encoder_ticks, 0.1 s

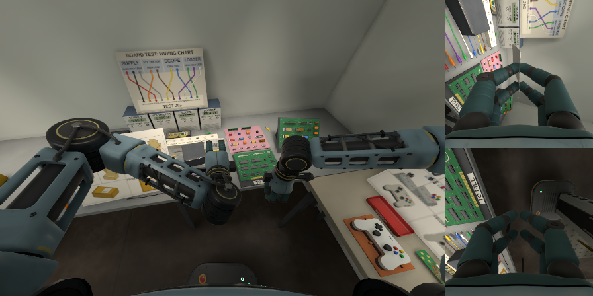R joints 111 52 -126 129 88 -67 -107, 362 -177 960, 0 0 -100, -100 0 0, 3, tips 19 -10 131, 19 9 131, -19 10 131, -19 -10 131. L joints 88 16 -106 128 13 -112 -68, 461 23 1091, 94 9 -31, 31 3 95, 0, tips 18 6 130, 19 -4 130, -19 -5 130, -19 6 130. Torso joints 760. Base. Head 0 48. Camera 133 -1 1458, 67 0 -75, 0 -100 0
3314,2636,614,3514,3051,1287,836,3,19,-10,131,19,9,131,-19,10,131,-19,-10,131,3047,2234,839,3503,2200,770,1273,0,18,6,130,19,-4,130,-19,-5,130,-19,6,130,760,0,0,2048,2049,2595

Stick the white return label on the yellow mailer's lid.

3297,2662,630,3556,3027,1268,864,3,19,-10,132,19,9,131,-19,10,131,-19,-10,131,3104,2199,946,3521,2287,748,1207,0,18,-7,123,19,15,118,-19,16,117,-19,-17,117,759,0,0,2048,2049,2595
